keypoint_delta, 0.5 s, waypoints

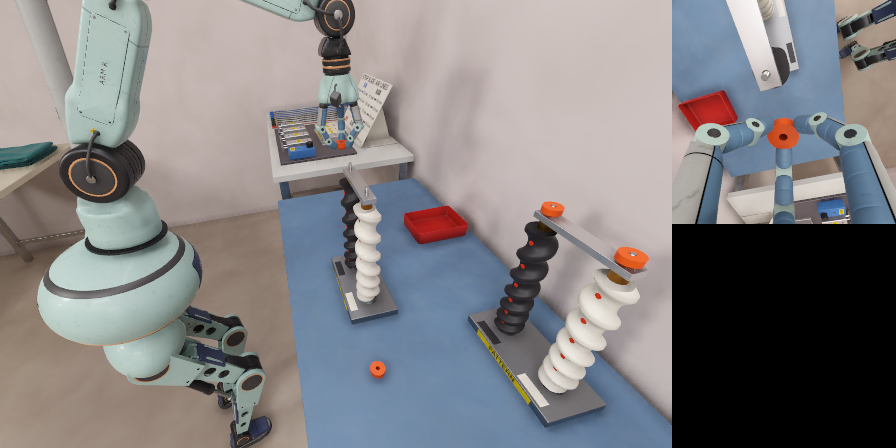R -5 245 719, 0 100 -1, -84 0 55, 25, tips 0 -20 146, 17 10 146, -20 11 146. Base. Camera 619, -4 56 83, 100 7 0

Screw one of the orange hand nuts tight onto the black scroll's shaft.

R521499472489499516506499483t500508497i491495496m512495495 B500500500
